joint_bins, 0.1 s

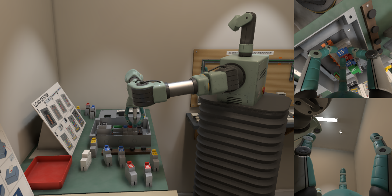R joints -19 20 -11 136 -151 -77 -24, 205 -203 345, -1 15 99, 90 -43 7, 142, tips 0 -82 147, 71 41 147, -71 41 147. L joints 79 50 -81 102 -142 126 135, 469 304 96, -10 12 -99, -61 78 16, 30, tips 0 23 146, 21 -12 146, -19 -11 146. Torso joints 386. Base. Camera -259 1302 604, 52 -80 -29, -84 -55 1

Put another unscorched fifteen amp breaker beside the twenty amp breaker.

128 128 128 128 128 128 128 255 128 128 128 128 128 128 128 128 128 123 134 136 133 132 121 130 57 128 128 128 128 128 128 127 128 128 128 128 128 128
